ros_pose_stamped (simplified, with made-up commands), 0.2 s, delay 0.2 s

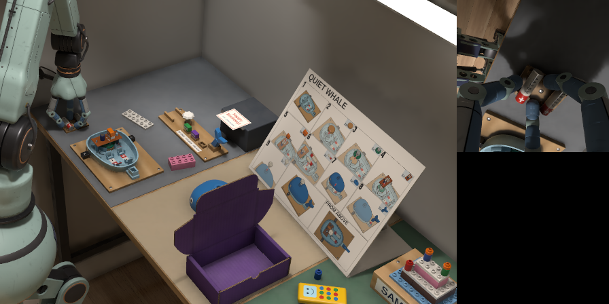R 225 253 21, -6 0 -100, 100 2 -6, 31, tips 0 -23 147, 21 11 146, -21 11 146. Base. Camera -413 -1255 1204, 49 62 -62, 81 -58 6
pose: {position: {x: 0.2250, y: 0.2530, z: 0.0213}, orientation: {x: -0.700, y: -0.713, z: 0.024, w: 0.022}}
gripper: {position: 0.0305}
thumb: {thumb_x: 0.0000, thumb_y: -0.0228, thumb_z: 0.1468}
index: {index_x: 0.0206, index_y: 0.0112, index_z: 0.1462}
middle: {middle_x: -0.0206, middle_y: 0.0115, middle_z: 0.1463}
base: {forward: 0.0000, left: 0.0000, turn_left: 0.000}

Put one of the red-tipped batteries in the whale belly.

pose: {position: {x: 0.2248, y: 0.2531, z: 0.0197}, orientation: {x: -0.701, y: -0.713, z: 0.026, w: 0.022}}
gripper: {position: 0.0201}
thumb: {thumb_x: 0.0000, thumb_y: -0.0203, thumb_z: 0.1465}
index: {index_x: 0.0151, index_y: 0.0088, index_z: 0.1463}
middle: {middle_x: -0.0150, middle_y: 0.0086, middle_z: 0.1463}
